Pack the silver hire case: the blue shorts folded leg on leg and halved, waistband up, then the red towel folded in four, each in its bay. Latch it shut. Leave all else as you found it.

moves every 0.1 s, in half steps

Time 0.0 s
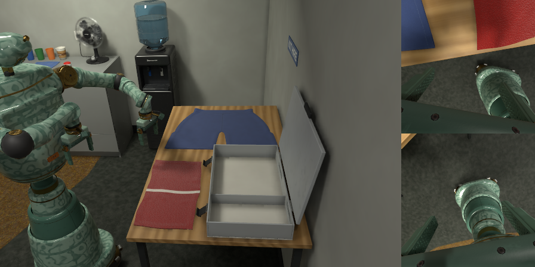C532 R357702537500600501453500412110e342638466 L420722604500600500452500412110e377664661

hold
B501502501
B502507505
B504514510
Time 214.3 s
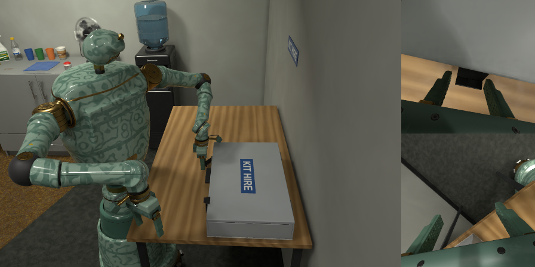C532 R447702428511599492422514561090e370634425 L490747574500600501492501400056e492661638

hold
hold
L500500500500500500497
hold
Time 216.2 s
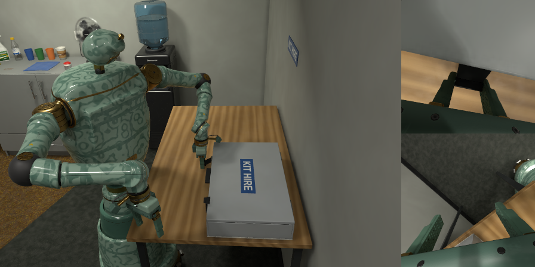C532 R447702428511599492422514561090e370634425 L489746574500600500492500400040e492660639

L495474503
L499472504
L502472502
L506474501
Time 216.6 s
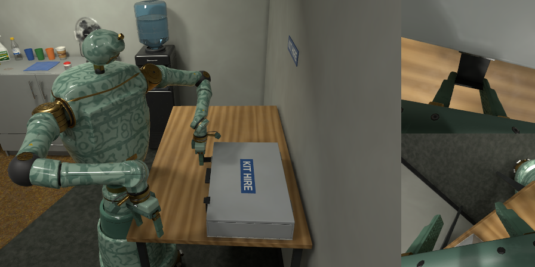C532 R447702428511599492422514561090e370634425 L488740574500600500492500400040e492658640

L508474502
L512474503
L514476501
L518476502
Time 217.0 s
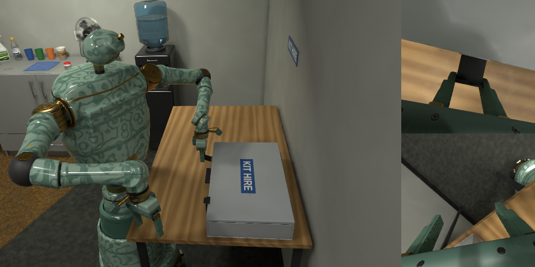C532 R447702428511599492422514561090e370634425 L490736574499600500492500400040e492655641

L520478501
L520482501
L522486501
L526488502
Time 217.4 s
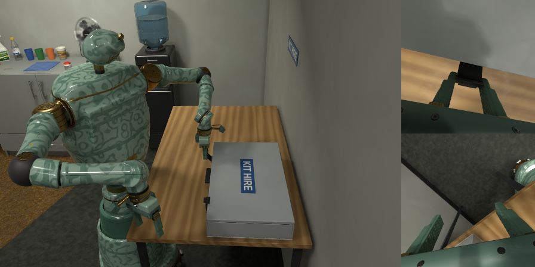C532 R447702428511599492422514561090e370634425 L494732574499600500492500400040e492653641

L529490500
L529494500
L526496502
L518498502
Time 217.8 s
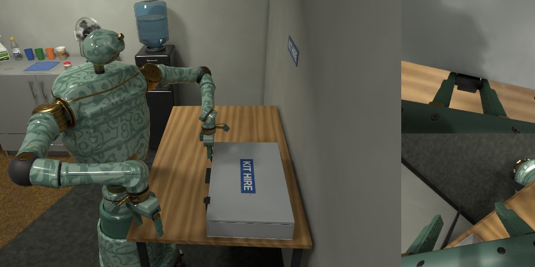C532 R447702428511599492422514561090e370634425 L499730573499600500492500400040e493652641

hold
hold
L502498502500498498516
L500498502
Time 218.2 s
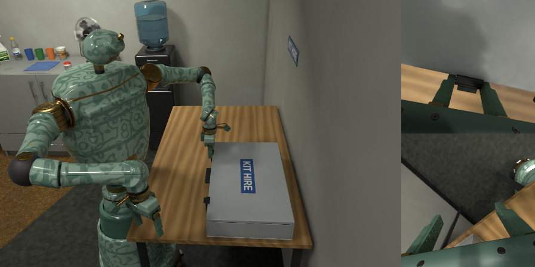C532 R447702428511599492422514561090e370634425 L499730574499600500492500400054e493652641

hold
L498500500
L487500501
L475500502
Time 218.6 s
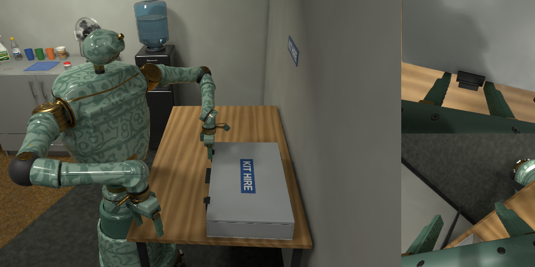C532 R447702428511599492422514561090e370634425 L499730574500600500493500400056e493652641

L470500504
L471500502
L481500502
hold
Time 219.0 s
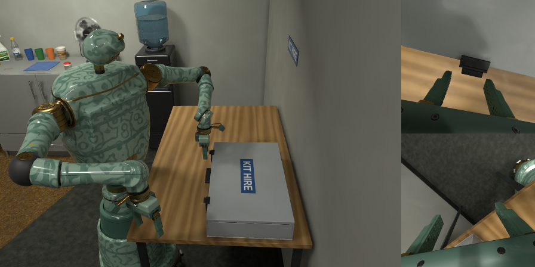C532 R447702428511599492422514561090e370634425 L493730574500600500493500400056e492653642

hold
hold
L482490490500504500510
L464478477500508500520
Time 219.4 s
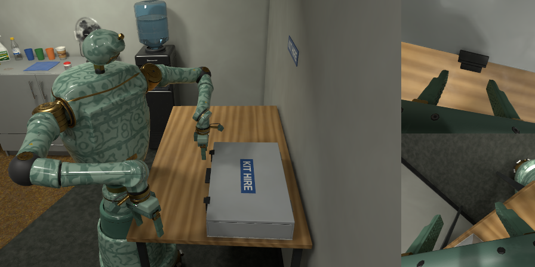C532 R447702428511599492422514561090e370634425 L492730573500600500492500400066e492653641

L456472467500512500500
L453472463498514500504
L451472456500514500500
L450470448500516500505
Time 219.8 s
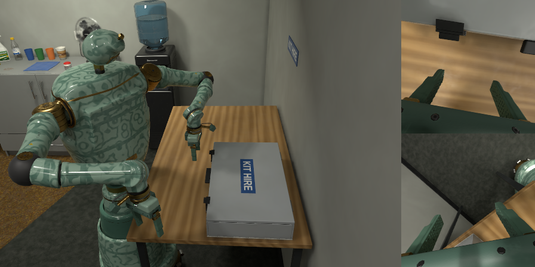C532 R447702428511599491422514561090e370634425 L481723564500600500481500402085e495657635

L450468441500518500500
L449470437500518500504
L450470431500518500500
L451472429500518500505
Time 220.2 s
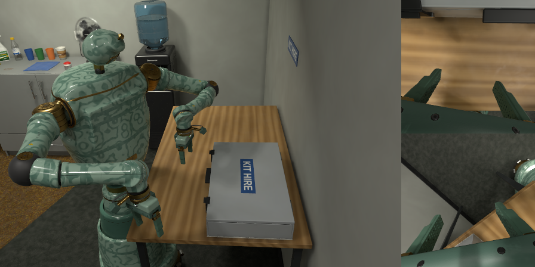C532 R447702428511599491422514561090e370634425 L470717550500600500468500405094e501663617

L455474426500518500500
L459476427500516500503
L465480428500516500500
L470482432498514502503
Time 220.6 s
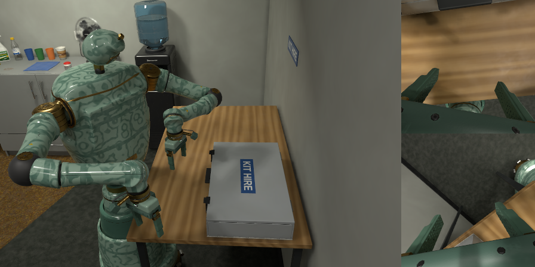C532 R447702428511599491422514561090e370634425 L463713536500600501458501409097e504664594

L477486437498512502500
L481488447500510500500
L489494469500506500500
L494498488
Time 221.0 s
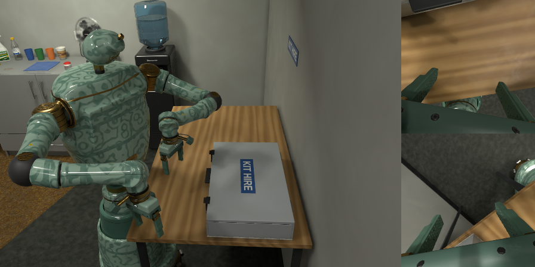C532 R447702428511599492422514561090e370634425 L460711525500600501451501413100e503662581

hold
hold
hold
hold
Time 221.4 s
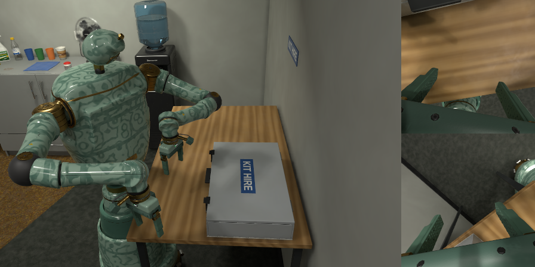C532 R447702428511599492422514561090e370634425 L460711525500600500451500413100e503663581

hold
hold
hold
hold
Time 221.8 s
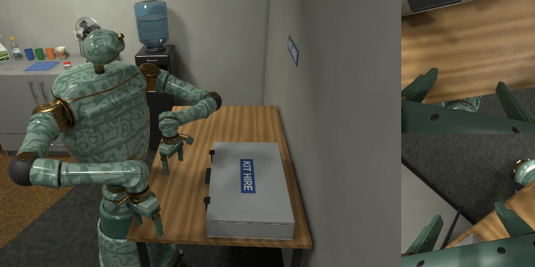C532 R447702428511599492422514561090e370634425 L460711525500600500451500413100e503663581

hold
hold
hold
hold
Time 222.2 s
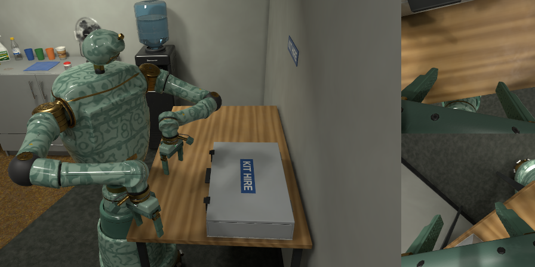C532 R447702428511599492422514561090e370634425 L460711525500600500451500413100e503663581

done
